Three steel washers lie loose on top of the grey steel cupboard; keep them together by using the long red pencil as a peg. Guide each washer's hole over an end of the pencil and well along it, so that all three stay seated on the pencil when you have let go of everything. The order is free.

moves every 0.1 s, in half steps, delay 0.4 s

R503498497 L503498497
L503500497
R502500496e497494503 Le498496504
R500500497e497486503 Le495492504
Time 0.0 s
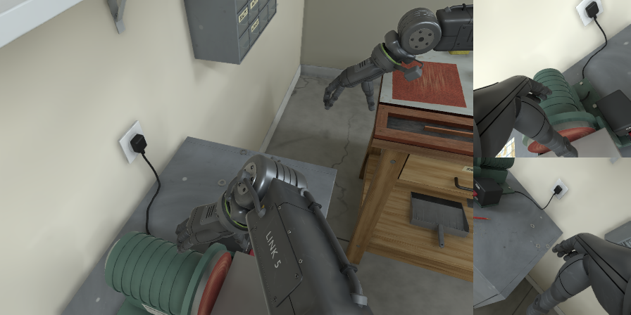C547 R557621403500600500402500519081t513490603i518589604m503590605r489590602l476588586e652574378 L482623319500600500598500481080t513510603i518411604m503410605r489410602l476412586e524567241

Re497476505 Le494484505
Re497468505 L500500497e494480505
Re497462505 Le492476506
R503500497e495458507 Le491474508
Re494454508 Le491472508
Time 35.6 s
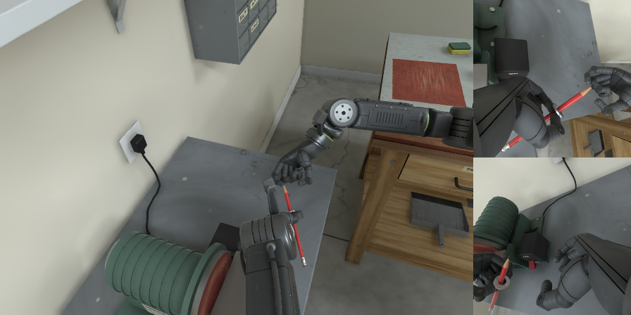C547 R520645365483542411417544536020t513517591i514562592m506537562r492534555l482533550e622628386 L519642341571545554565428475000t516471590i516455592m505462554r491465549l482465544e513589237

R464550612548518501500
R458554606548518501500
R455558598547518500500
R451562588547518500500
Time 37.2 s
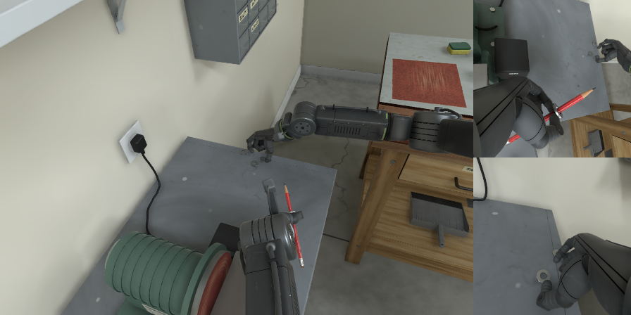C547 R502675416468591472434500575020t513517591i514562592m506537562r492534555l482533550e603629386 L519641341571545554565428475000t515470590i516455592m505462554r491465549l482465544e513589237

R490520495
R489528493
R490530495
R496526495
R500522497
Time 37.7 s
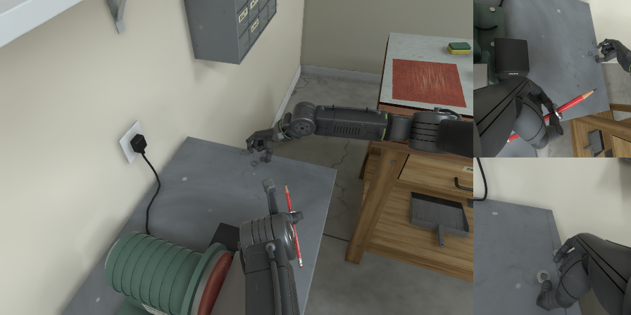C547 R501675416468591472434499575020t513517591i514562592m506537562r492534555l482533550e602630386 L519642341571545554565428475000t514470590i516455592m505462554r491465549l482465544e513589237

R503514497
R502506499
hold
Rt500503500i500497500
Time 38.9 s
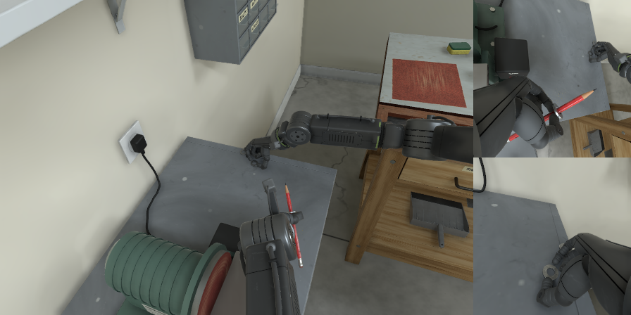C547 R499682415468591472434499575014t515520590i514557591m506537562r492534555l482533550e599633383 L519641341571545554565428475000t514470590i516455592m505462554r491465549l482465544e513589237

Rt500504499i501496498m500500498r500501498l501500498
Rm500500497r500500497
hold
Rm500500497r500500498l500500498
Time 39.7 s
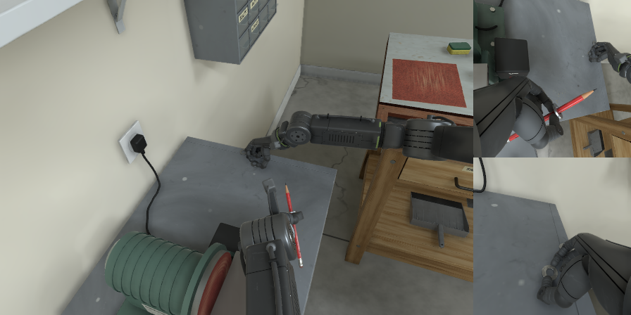C547 R499682415468591472434499575011t515522591i515554592m506537558r492534552l482533547e599633383 L519641341571545554565428475000t514470590i516455592m505462554r491465549l482465544e513589237

R500498497
R500490497
R506478498
R513464500t499501499i500496498r500501499l500501499
R525450495493498501500t499500499i500497498m500500501l500501500
R531436481480496498500r500501501
R535424467469492497500m500500502l501500501
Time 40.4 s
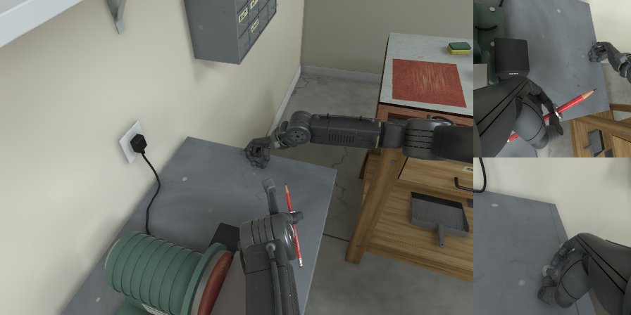C547 R499682415468591472434500575010t515523591i515554592m506537555r491534549l482533545e599633383 L519642341571545554565428475000t514470590i516455592m505462554r491465549l482465544e513589237

R536418449461490497500l501500501
R535418433456490498500t500502499
R535420423453490497500t500503499i501496499 Lt502497499
R533424415453490497500m500500499
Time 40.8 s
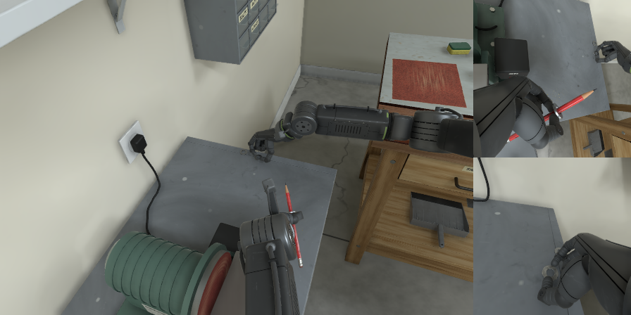C547 R503673414469589467433504574011t514522591i515553591m506537555r491535549l482534544e603629386 L519641341571545554565428475000t514470590i516455592m505462554r491465549l482465544e513589237

R530426409453490497500t500504498i501495498r500500499l500500499
R528430403452490496500m500500498r500501498
R525432400452490496500
R524432398452490496500
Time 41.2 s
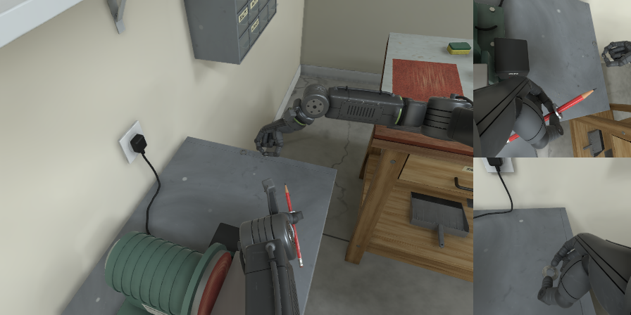C547 R508660403472578444429522567011t515522591i515554592m506537557r491535550l482534545e610624390 L519642341571545554565428475000t515471590i516455592m505462554r491465549l482465544e513589237

R524432396452490496500e510502497
R524432396452492496500
R524434396454492495500
R523440407458494496500
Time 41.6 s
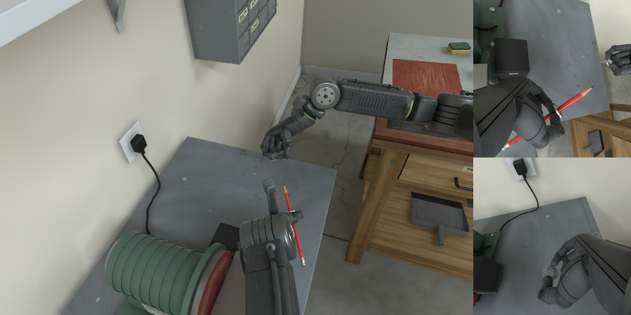C547 R513648386476561424427540555010t515523591i515554592m506537555r492536549l482534544e614622391 L519642341571545554565428475000t516471590i516455592m505462554r491465549l482465544e513589237

R519450424466494497500
R513464447475496498500
R507478471
Rt500502498i501495498
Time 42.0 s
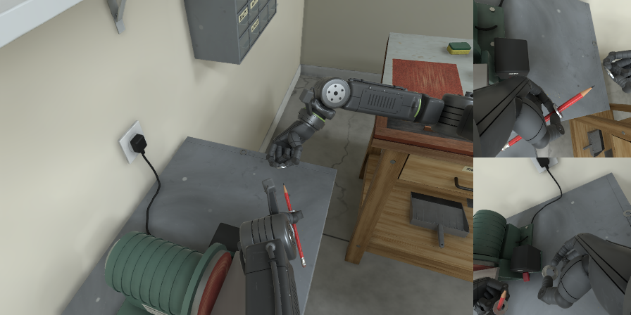C547 R516636368481539410426554539010t515523591i515554592m506537555r492536548l482534544e616623390 L519642341571545554565428475000t516471590i516455592m505462554r491465549l482465544e513589237

Rt499501499i500496499m500500501r500500501
Rr500499501l500500501 Lt499496499
Rm500500502
Rt500501499i501496498r500499501
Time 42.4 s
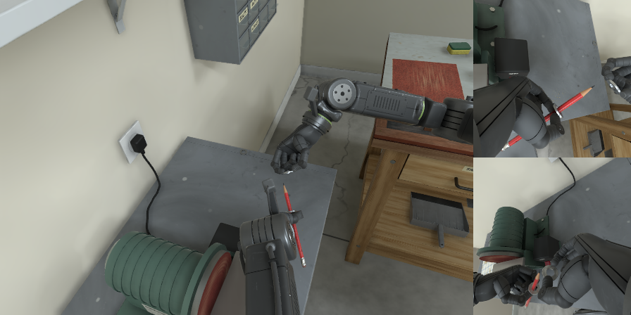C547 R518630360483527405426560530010t515523591i515554592m506537555r492536548l482534544e617625389 L519642341571545554565428475000t516471590i516455592m505462554r491465549l482465544e513589237

hold
hold
R493498482500498500500
R487496469
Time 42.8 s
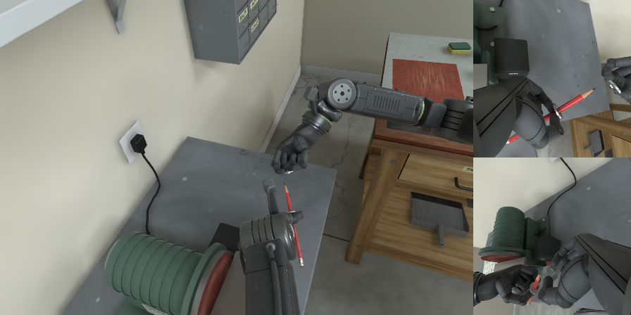C547 R518630360483526405426560530010t514522591i515554592m506537556r492535550l482534545e616625389 L519642341571545554565428475000t515471590i516455592m505462554r491465549l482465544e513589237

R486500462498498501500
R493504464
R501510467
R505514472
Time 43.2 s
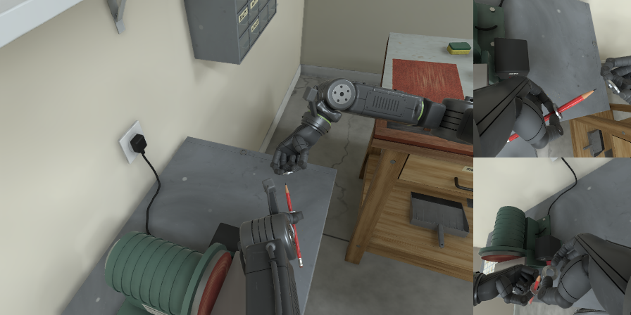C547 R517630359484526405425560529011t515522591i515554592m506537557r492534550l482534545e616625389 L519642341571545554565428475000t514471590i516455592m505462554r491465549l482465544e513589237

R507516471
R508520467
R509524461
R508524459
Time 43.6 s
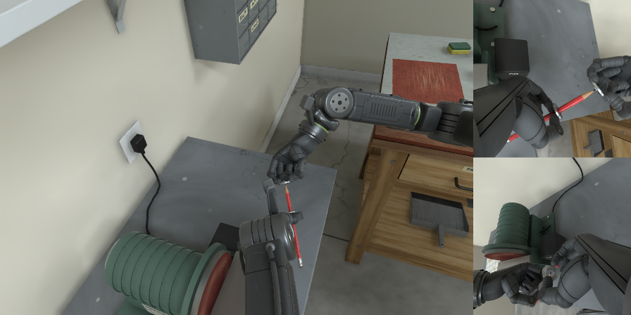C547 R516631353484525405425560528011t515522591i515554592m506537557r492534550l482534545e614626388 L519642341571545554565428475000t514471590i516455592m505462554r491465549l482465544e513589237

R507518468
hold
hold
hold
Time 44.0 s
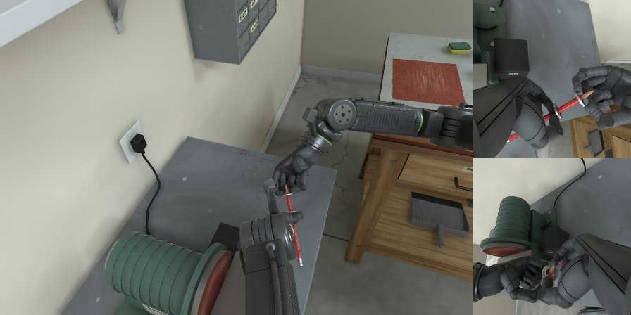C547 R516635348484525405425560528011t515522591i515554592m506537557r492534550l482534545e615628387 L519642341571545554565428475000t514471590i516455592m505462554r491465549l482465544e513589237

hold
Ri500498499
Rt500501500i500499500
Rt500499500i500501500
Rt500498500i500502500
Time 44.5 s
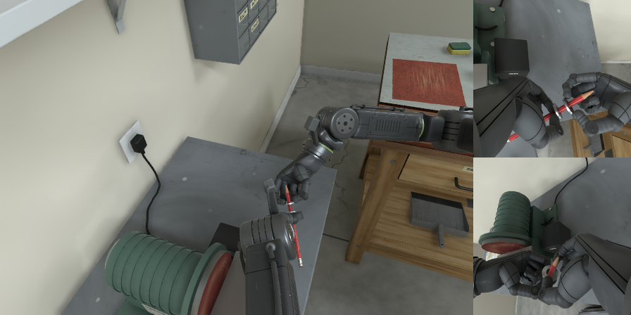C547 R517636345484525405425560528011t515522591i515554592m506537557r492534550l482534545e616629386 L519642341571545554565428475000t514471590i516455592m505462554r491465549l482465544e513589237

Rt500496500i500503500
Rt499496500i499506500m500500502r500500502l500500501
Rt499498500m500500504r500499504l501499502 Lt501496498i500503499
Rm500500504l501499503
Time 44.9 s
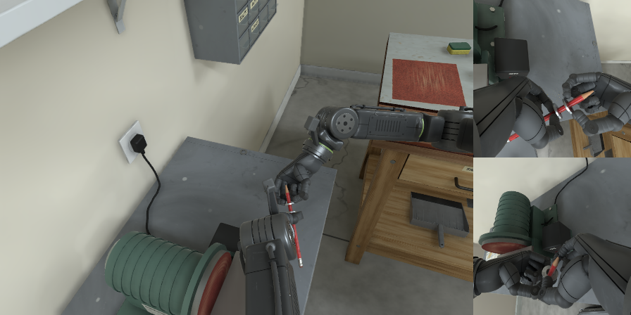C547 R517636345484525405425560528011t515522591i515554592m506537557r492534550l482534545e616629386 L519642341571545554565428475000t514471590i516455592m505462554r491465549l482465544e513589237

R508502506t500501500m500500503l500499503
R518508521m499500502r500500502l500499502
R525516545506502500500t500499500i500501500
R522524570514506498500l500500501
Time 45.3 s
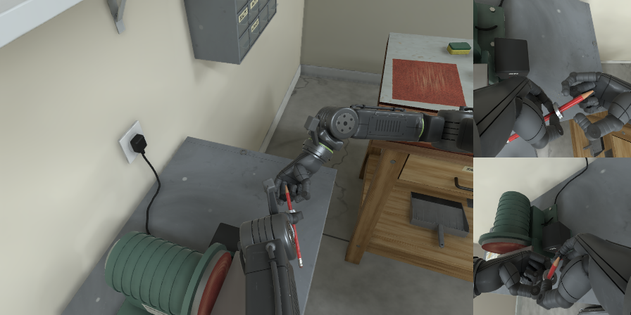C547 R517636345484525405425560528018t514518591i514560592m506537559r492534553l482534547e616629386 L519642341571545554565428475000t515470590i516455592m505462554r491465549l482465544e513589237

R515528592526510499500t500498500m500500501
R502530608536512499500
R490532616540512498500
R479532620543512498500
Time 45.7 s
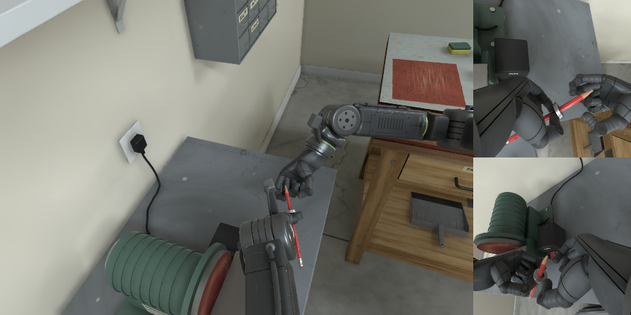C547 R519638350483527405425559530018t514518591i514561592m505537562r492533555l482532549e619629386 L519642341571545554565428475000t515470590i516455592m505462554r491465549l482465544e513589237

R472532618541512499500 Lt501497499i501504497
R466532618541512499500
R462534616543510501500
R456536616543508501500
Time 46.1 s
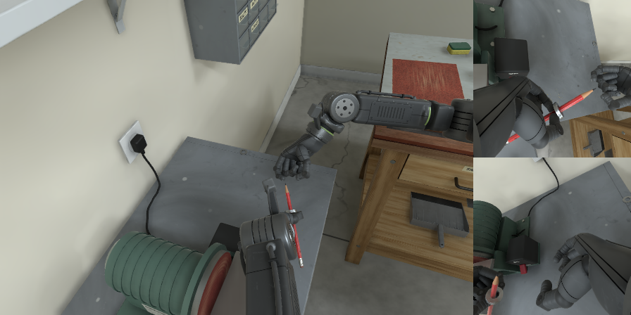C547 R520644369478544413428553545020t514517591i514561592m505537562r492534555l482533550e622625388 L519642341571545554565428475000t515470590i516455592m505462554r491465549l482465544e513589237

R454538612543508501500
R450540611543508501500
R446546606543506501500
R445552602544506502500
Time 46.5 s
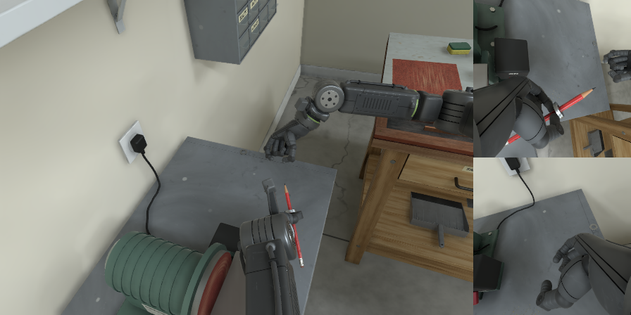C547 R514651390474563427432541560020t514517591i514561592m505537563r492534555l482533550e617621391 L519642341571545554565428475000t515470590i516455592m505462554r491465549l482465544e513589237

R441558594542504504500
R442564586544502505500
R447564571541502505500
R459556553535502504500
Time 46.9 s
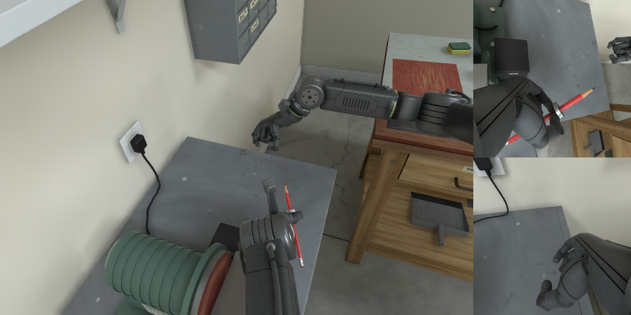C547 R505659409471578445434526570020t514517591i514561592m505537563r492534555l482533550e606621391 L519642341571545554565428475000t515470590i516455592m505462554r491465549l482465544e513589237

R472540532527500504500
R484522516
hold
hold
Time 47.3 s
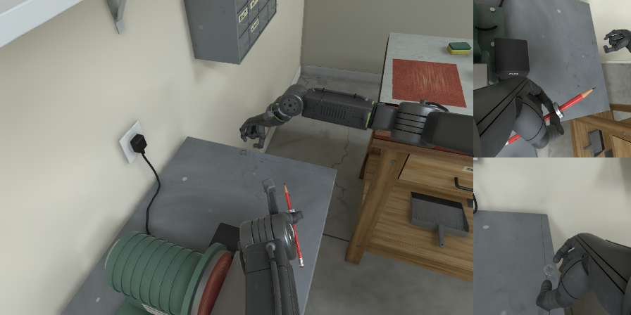C547 R496671425469588464434508575020t514517591i514561592m505537563r492534555l482533550e593625387 L519642341571545554565428475000t515470590i516455592m505462554r491465549l482465544e513589237

hold
hold
R496506495500494500500
R493516495500488500500
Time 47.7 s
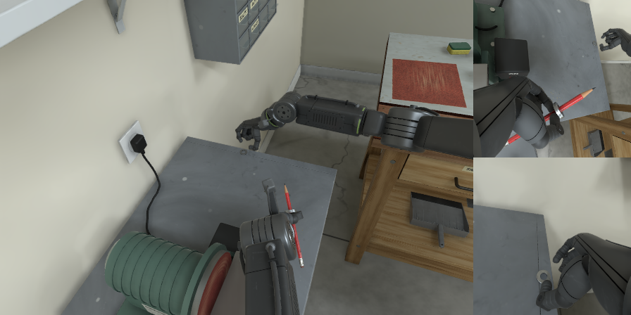C547 R493675429468591472434500575020t514517591i514561592m505537563r492534555l482533550e587626385 L519642341571545554565428475000t515470590i516455592m505462554r491465549l482465544e513589237

R490526495500484500500
R490528495501486502500
R495528494501490502500
R500524494
R502514496
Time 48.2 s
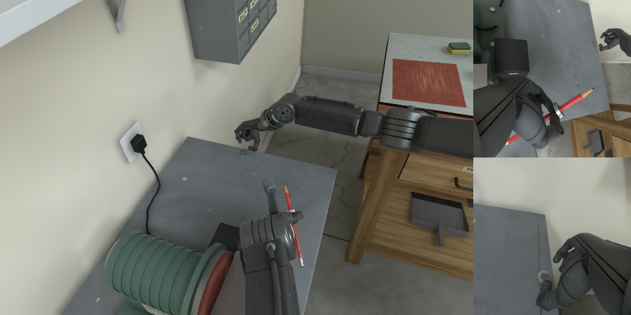C547 R492676428469591471432500573020t514517591i514561592m505537563r492534555l482533550e585626384 L519642341571545554565428475000t515470590i516455592m505462554r491465549l482465544e513589237

hold
Ri500501500
Rt500503500i500497500
Rt500505500i500495500
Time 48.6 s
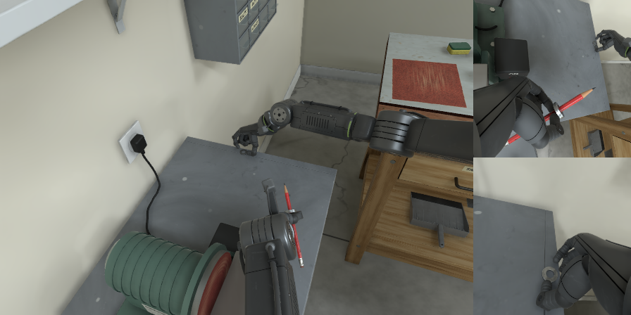C547 R491682428471591469427500568020t514517591i514561592m505537563r492534555l482533550e580626382 L519642341571545554565428475000t515470590i516455592m505462554r491465549l482465544e513589237

hold
Ri501495500
Rt500503500i501495500
R502502496
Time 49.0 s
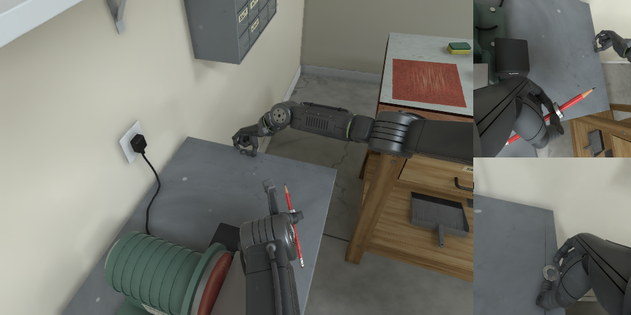C547 R491682428471591469427499568019t514517590i514561591m505537563r492534555l482533550e579626381 L519641341571545554565428475000t515470590i516455592m505462554r491465549l482465544e513589237

Rt499503500i500495500
Rt499500500i500499500
Rt499503499i500497498m500500498r500500498l501500499
Rm500500497l501500498
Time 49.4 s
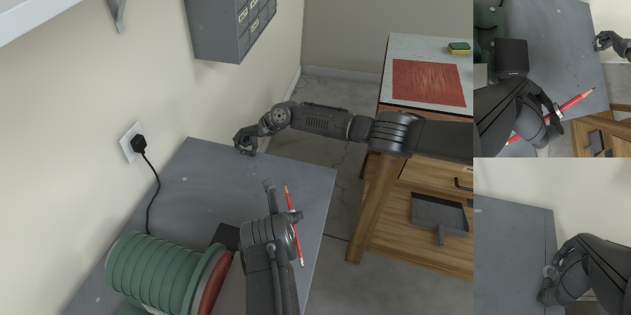C547 R491682428471591469427500568012t515521590i515554591m505537563r492534555l482533550e579626381 L519641341571545554565428475000t515470590i516455592m505462554r491465549l482465544e513589237

Rt500504499i501495498r500500497
Rm500500497l500500498
Rm500500497r500500498l500500498
R502502496
Rm500500497r500500498l500501498
hold
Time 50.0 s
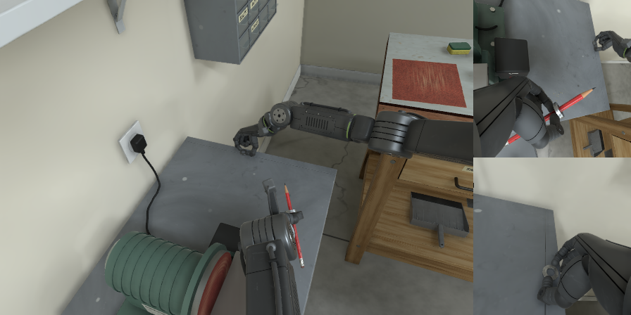C547 R491682428471591469427500568011t515522590i515554591m505537560r492534553l482533548e579626381 L519641341571545554565428475000t515470590i516455592m505462554r491465549l482465544e513589237

hold
R502494496m500501498r500501498l500501499
R503482497
R512468498
R521452498496500498500t499502499i500496499r500501499
R533432480485500497500t499501499m500499502r500501501
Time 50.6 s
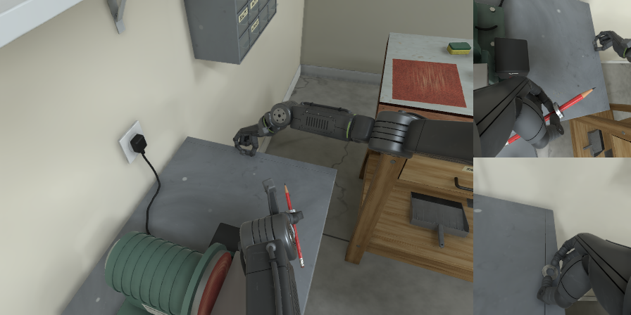C547 R491682428471591469427499568011t515522590i515554591m505537555r492533550l482534545e579626381 L519641341571545554565428475000t515470590i516455592m505462554r491465549l482465544e513589237

R542416460472500495500t499502499l500499501 Lt499497499
R545410433462500493500t500502498i501496498
R547410416455500491500t500504498i501495498e566476531
R545414402454500492500t501504499i501496499m500500499r500500499l500501499e563476528
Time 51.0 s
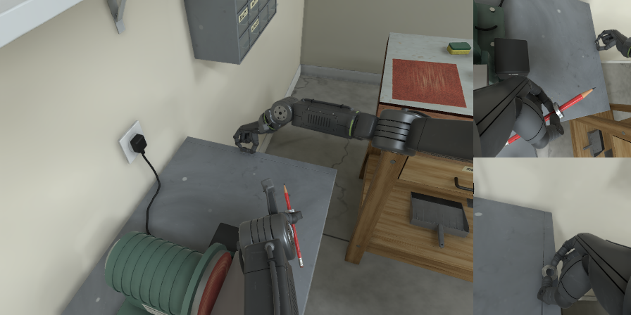C547 R492678428471591469427500568011t515522591i515554592m505538554r492535549l482535544e583626383 L519642341571545554565428475000t515470590i516455592m505462554r491465549l482465544e513589237

R546420393454500492500t500501501i499500501m500500507r500498506l501499505
R545426386454500492500t500503502i500497502
R544432384454500492500t500503501m500500506r500499505
R542436386457498492500t500504500i501496500
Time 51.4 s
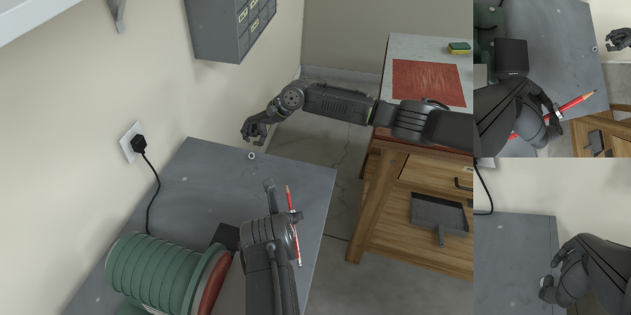C547 R499664419474584453428515567006t514524589i515550590m505537556r492535550l482534545e594623389 L519641341571545554565428475000t514470590i516455592m505462554r491465549l482465544e513589237

R531456416468498493500t500505500i501495500
R518474453482498497500t500504500
Rt500504500i500497500
Rt500504500
